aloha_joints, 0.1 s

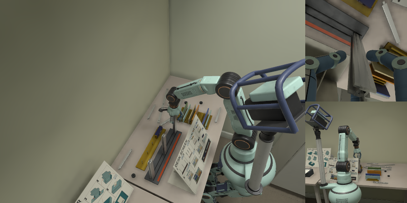R joints 14 9 111 -1 51 87, 396 -115 190, -1 -5 -100, -19 -98 5, 40, tips 0 -27 146, 24 14 146, -24 14 147. Torso joints 224. Base. Camera 229 728 1266, 24 -65 -72, -96 -27 -8
[0.252, 0.158, 1.931, -0.009, 0.887, 1.515, 0.28, 0.000, -0.027, 0.146, 0.024, 0.014, 0.146, -0.024, 0.014, 0.147, 0.224, 0.000, 0.000, 0.000]

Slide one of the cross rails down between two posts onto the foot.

[0.252, 0.154, 1.929, -0.009, 0.892, 1.515, 0.28, 0.000, -0.028, 0.146, 0.025, 0.015, 0.146, -0.025, 0.014, 0.147, 0.224, 0.000, 0.000, 0.000]
